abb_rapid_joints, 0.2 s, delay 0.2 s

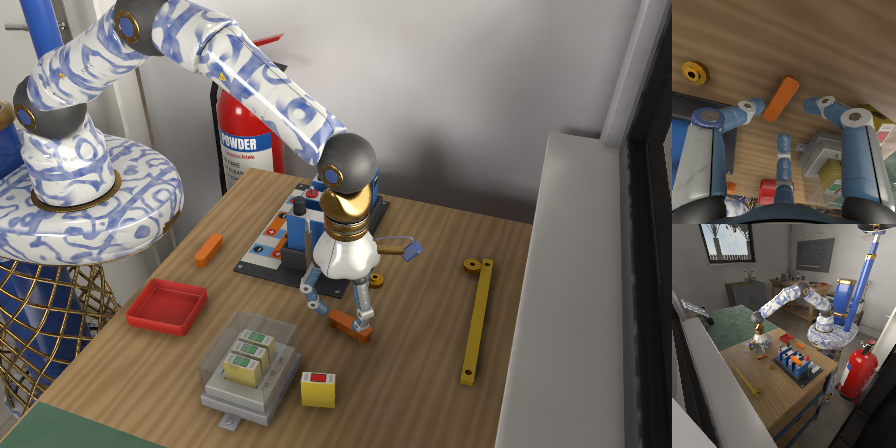R joints 10 49 -3 70 3 61 92, 630 -115 57, 1 0 -100, -26 -97 -1, 52, tips 0 -34 147, 29 17 146, -29 17 147. Torso joints 482. Base. Camera 823 -711 692, -26 75 -61, 94 33 0
MoveAbsJ [9.8,49.4,-3.0,69.7,3.0,60.6,91.6], vmax, fine, tool0;
g_MoveTo 51.6;
Set_thumb [0.0,-34.0,146.9];
Set_index [29.0,16.7,146.4];
Set_middle [-29.5,17.0,146.8];
Set_torso [482.1];
Set_base [0.0,0.0,0.0];

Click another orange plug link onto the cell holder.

MoveAbsJ [9.4,52.4,-3.4,71.1,3.7,56.2,92.8], vmax, fine, tool0;
g_MoveTo 51.8;
Set_thumb [0.0,-34.1,146.9];
Set_index [29.3,16.8,146.5];
Set_middle [-30.2,16.6,146.8];
